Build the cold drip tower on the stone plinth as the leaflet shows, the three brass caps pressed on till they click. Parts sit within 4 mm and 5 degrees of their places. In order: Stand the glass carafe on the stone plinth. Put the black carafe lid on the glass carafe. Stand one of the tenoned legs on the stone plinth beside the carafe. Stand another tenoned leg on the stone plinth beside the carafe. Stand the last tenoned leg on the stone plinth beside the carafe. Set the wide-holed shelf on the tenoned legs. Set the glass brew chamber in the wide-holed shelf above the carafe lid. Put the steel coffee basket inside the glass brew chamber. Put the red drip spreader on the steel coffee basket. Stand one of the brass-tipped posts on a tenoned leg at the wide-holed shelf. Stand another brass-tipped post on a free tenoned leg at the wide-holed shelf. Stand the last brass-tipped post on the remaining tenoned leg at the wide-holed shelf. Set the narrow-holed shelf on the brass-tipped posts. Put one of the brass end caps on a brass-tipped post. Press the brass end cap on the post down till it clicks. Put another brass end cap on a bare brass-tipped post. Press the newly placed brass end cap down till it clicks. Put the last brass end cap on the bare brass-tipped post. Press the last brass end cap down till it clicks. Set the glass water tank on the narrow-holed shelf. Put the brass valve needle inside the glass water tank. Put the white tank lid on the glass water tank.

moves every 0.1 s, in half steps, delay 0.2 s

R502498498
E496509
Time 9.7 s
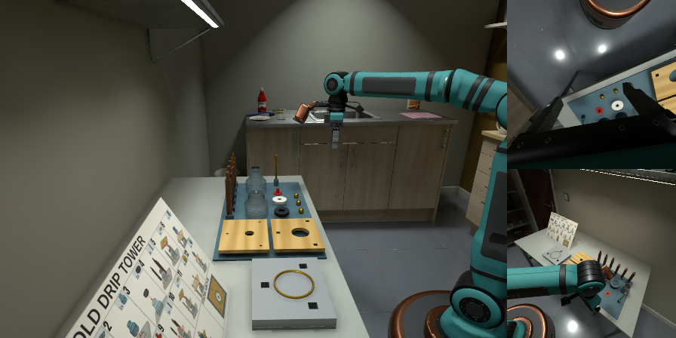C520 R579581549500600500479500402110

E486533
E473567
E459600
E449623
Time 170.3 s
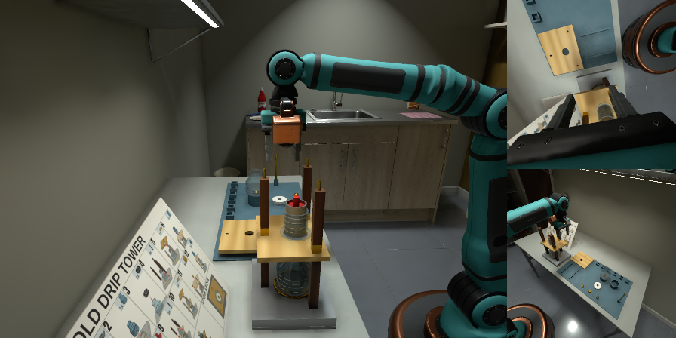C520 R517566451501600500600499500063

R456610570
R464618558
R472624548
R480630534
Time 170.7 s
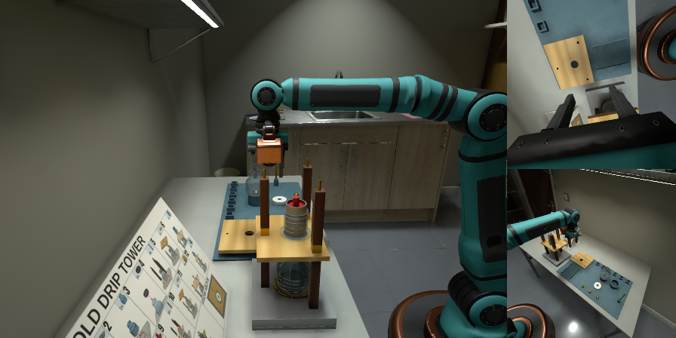C520 R508583465501600500600499500063

R488632524
R494624512
R498610506
R500586502
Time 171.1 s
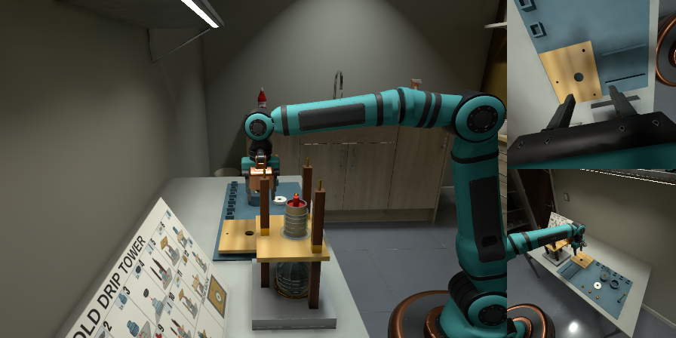C520 R504605472501600500600499500063

R502562500
R502534500
hold
R502502500
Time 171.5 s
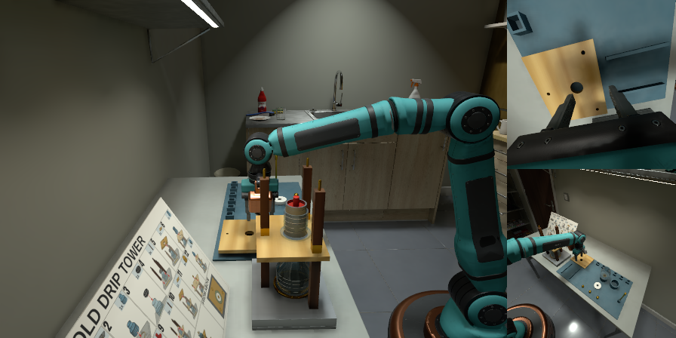C520 R503621472501600501600499500063

hold
hold
hold
R502514500
R502530500
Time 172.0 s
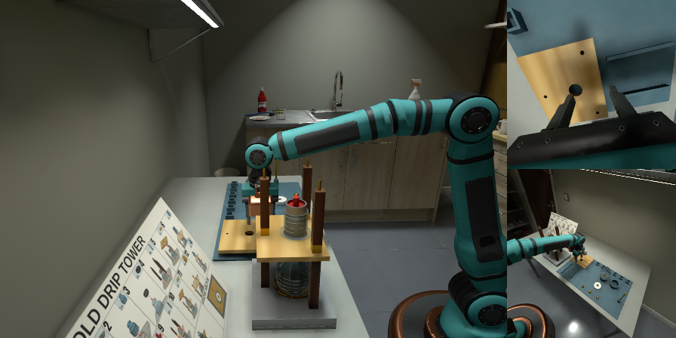C520 R503624472500600501600500500063

R502548500
R502554500
R502548500
R502536500
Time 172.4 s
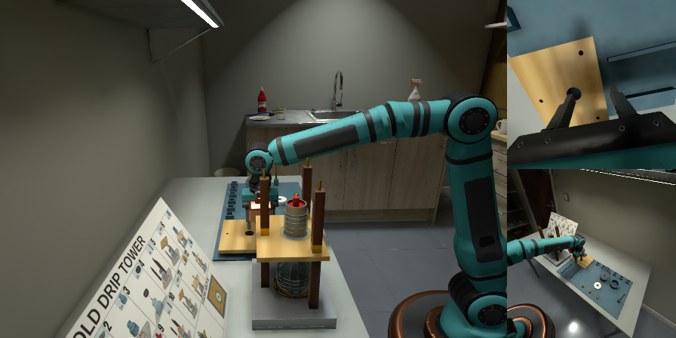C520 R503629472500600501600500500063

R502520500
hold
hold
hold
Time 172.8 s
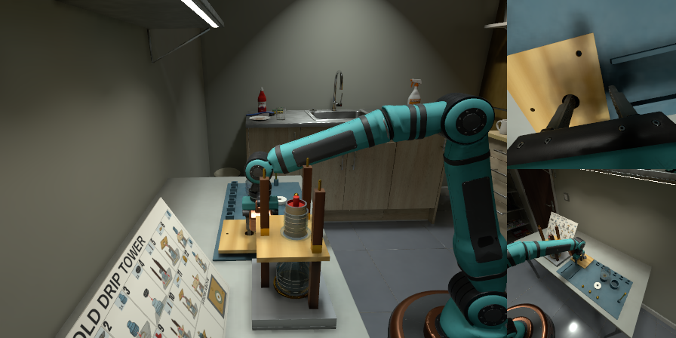C520 R503635472500600501600500500063

R502498500500500500466
hold
hold
hold
R502486500
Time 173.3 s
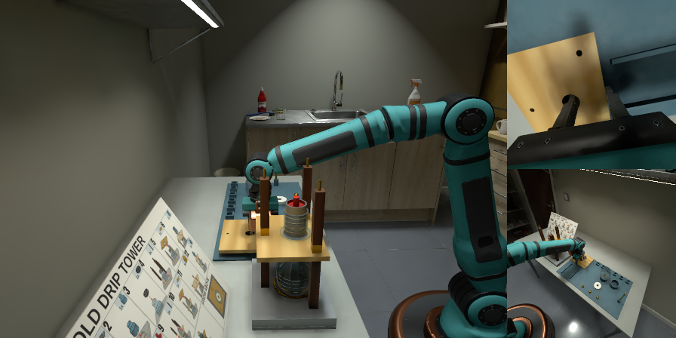C520 R504635472500600501600500500048

R502462500
R500426500
R502392500
R502368500
R502356500
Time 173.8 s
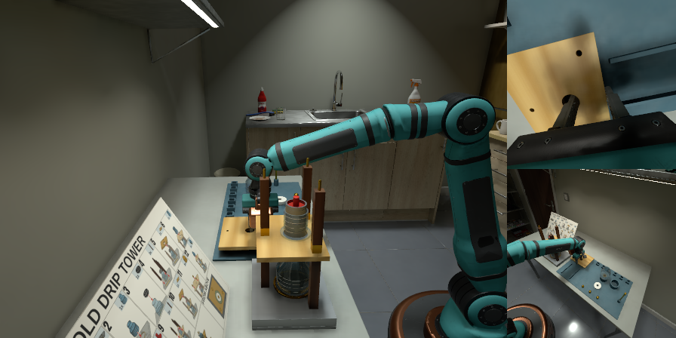C520 R504631472501600501600499500048

R502352500
R500354500
R502354498
R502354496
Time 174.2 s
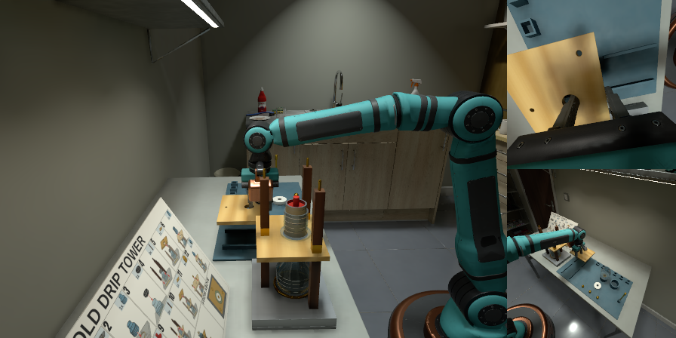C520 R504609472501600501600499500048

R508356490
R512358478
R522366458
R530376438
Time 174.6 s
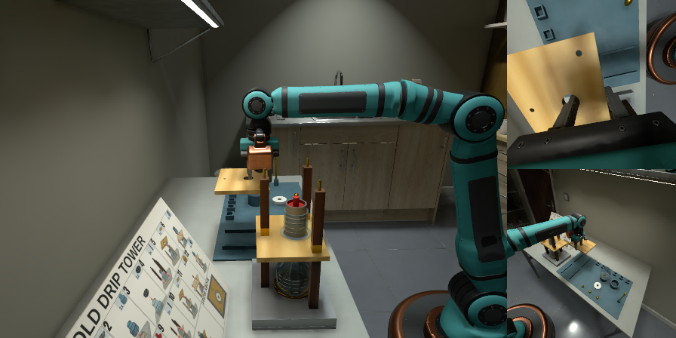C520 R504585472501600501600499500048

R540394418
R550412402
R556430390
R558444382
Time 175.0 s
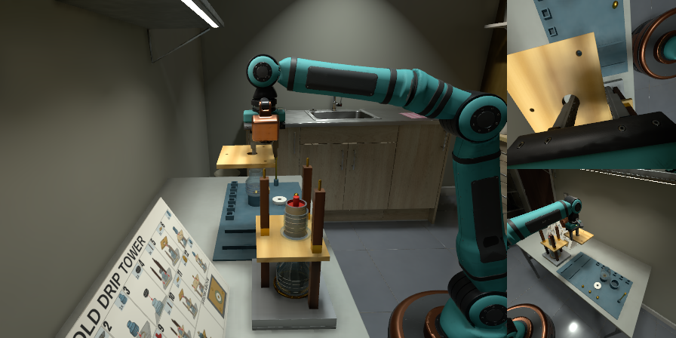C520 R508564463501600501600499500048

R560456378
R560460376
R562466374
R562468374
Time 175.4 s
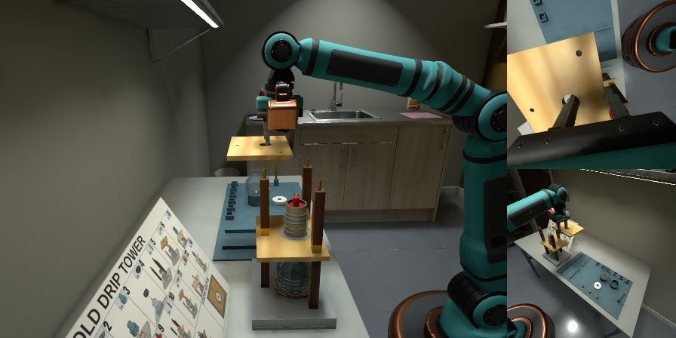C520 R517554444501600501600499500048

R558482382
R552502398
R540522424
R526532454
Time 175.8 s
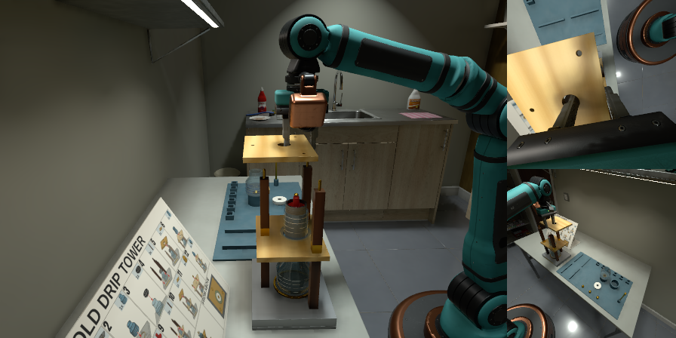C520 R527549423501600501600499500048

R512530480
R504518494
hold
hold
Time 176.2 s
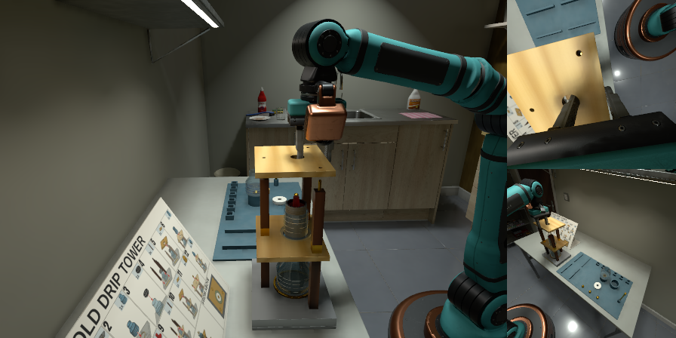C520 R532554412501600501600499500048

R504496502500500502500
hold
R502498502
R502500502
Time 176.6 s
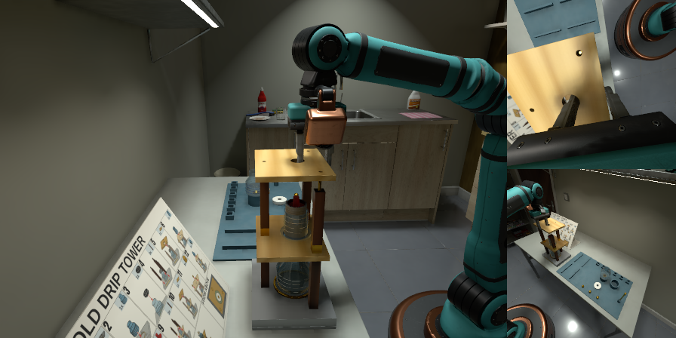C520 R532555412501600501600499500048

R500504502
R500508502
R502510502
R502510502
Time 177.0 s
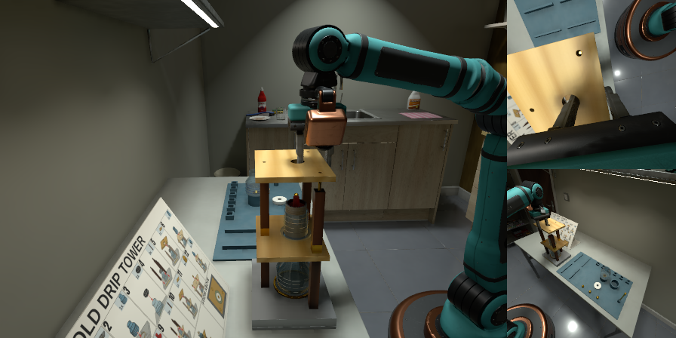C520 R532555412501600501600499500048

R504510502
R502508502
R502508502
R502508502
